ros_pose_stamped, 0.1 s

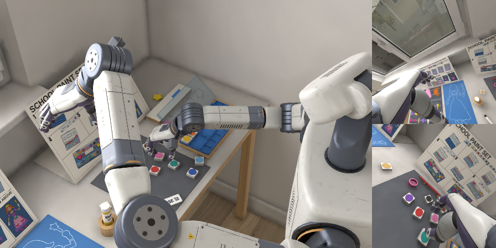R 539 -369 56, 0 0 -100, 98 -20 0, 42, tips 15 18 124, 24 75 126, 6 75 125, -10 40 66, -21 39 60. L 625 -9 518, 0 0 -100, -100 0 0, 96, tips 15 12 123, 21 -106 124, 4 -106 125, -13 -107 122, -28 -104 102. Base. Camera 204 746 1310, 16 -70 -69, -98 -21 -1
right_pose: {position: {x: 0.5394, y: -0.3692, z: 0.0564}, orientation: {x: -0.775, y: -0.632, z: 0.002, w: 0.000}}
right_gripper: {position: 0.0420}
right_thumb: {thumb_x: 0.0148, thumb_y: 0.0183, thumb_z: 0.1243}
right_index: {index_x: 0.0241, index_y: 0.0753, index_z: 0.1258}
right_middle: {middle_x: 0.0062, middle_y: 0.0754, middle_z: 0.1254}
right_ring: {ring_x: -0.0098, ring_y: 0.0401, ring_z: 0.0660}
right_little: {little_x: -0.0211, little_y: 0.0387, little_z: 0.0597}
left_pose: {position: {x: 0.6251, y: -0.0095, z: 0.5184}, orientation: {x: -0.708, y: 0.706, z: 0.001, w: 0.000}}
left_gripper: {position: 0.0960}
left_thumb: {thumb_x: 0.0151, thumb_y: 0.0120, thumb_z: 0.1231}
left_index: {index_x: 0.0211, index_y: -0.1057, index_z: 0.1242}
left_middle: {middle_x: 0.0040, middle_y: -0.1062, middle_z: 0.1253}
left_ring: {ring_x: -0.0125, ring_y: -0.1069, ring_z: 0.1215}
left_little: {little_x: -0.0281, little_y: -0.1044, little_z: 0.1022}
base: {forward: 0.0000, left: 0.0000, turn_left: 0.000}

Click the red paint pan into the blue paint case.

right_pose: {position: {x: 0.5548, y: -0.3444, z: 0.0464}, orientation: {x: -0.769, y: -0.639, z: 0.002, w: 0.000}}
right_gripper: {position: 0.0417}
right_thumb: {thumb_x: 0.0146, thumb_y: 0.0183, thumb_z: 0.1242}
right_index: {index_x: 0.0241, index_y: 0.0752, index_z: 0.1258}
right_middle: {middle_x: 0.0063, middle_y: 0.0752, middle_z: 0.1253}
right_ring: {ring_x: -0.0098, ring_y: 0.0402, ring_z: 0.0660}
right_little: {little_x: -0.0208, little_y: 0.0386, little_z: 0.0597}
left_pose: {position: {x: 0.6250, y: -0.0100, z: 0.5183}, orientation: {x: -0.708, y: 0.707, z: 0.000, w: 0.000}}
base: {forward: 0.0001, left: 0.0002, turn_left: 0.000}
